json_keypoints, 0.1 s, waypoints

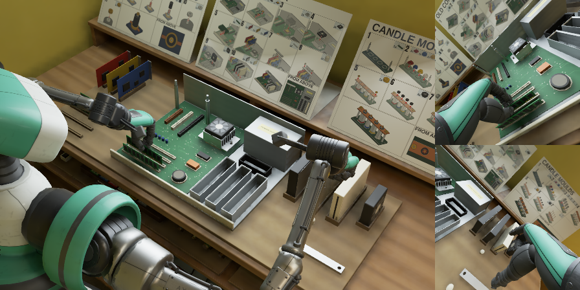R 458 -510 183, 1 -1 -100, 100 0 1, 72, tips 15 -12 123, 16 106 124, 6 44 75, -10 40 66, -21 39 60. L 472 -5 69, 4 6 -100, -98 18 -3, 0, tips 15 -40 124, 23 -53 126, 6 -54 125, -10 -43 56, -22 -42 51. Base. Camera -352 -671 1026, 65 35 -68, 47 -88 0
{"right": {"points": [457.3, -508.5, 302.5, 412.3, -509.9, 182.2, 504.1, -509.8, 182.9], "thumb": [15.0, -12.1, 122.9], "index": [15.6, 105.6, 123.8], "middle": [6.4, 43.7, 74.7], "ring": [-10.0, 39.8, 66.3], "little": [-21.1, 39.4, 59.6]}, "left": {"points": [468.0, -12.5, 188.3, 462.6, -3.4, 68.3, 482.3, -7.0, 68.8], "thumb": [15.0, -39.6, 124.3], "index": [22.9, -53.4, 125.7], "middle": [6.5, -53.5, 125.4], "ring": [-10.0, -43.3, 55.7], "little": [-22.0, -41.9, 50.9]}, "base": [0.0, 0.0, 0.000]}

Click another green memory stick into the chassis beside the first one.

{"right": {"points": [459.0, -508.4, 302.6, 412.8, -508.9, 182.7, 505.0, -509.8, 182.6], "thumb": [15.1, -12.3, 122.8], "index": [15.5, 105.5, 123.8], "middle": [6.0, 43.4, 76.0], "ring": [-10.1, 39.8, 66.4], "little": [-20.9, 39.4, 59.6]}, "left": {"points": [471.6, -13.0, 185.5, 464.5, -4.2, 65.6, 484.3, -7.7, 65.8], "thumb": [18.0, -57.6, 117.3], "index": [21.4, -43.3, 121.7], "middle": [6.0, -47.4, 121.4], "ring": [-10.3, -42.7, 55.8], "little": [-21.4, -41.4, 51.3]}, "base": [-0.1, -0.1, 0.000]}
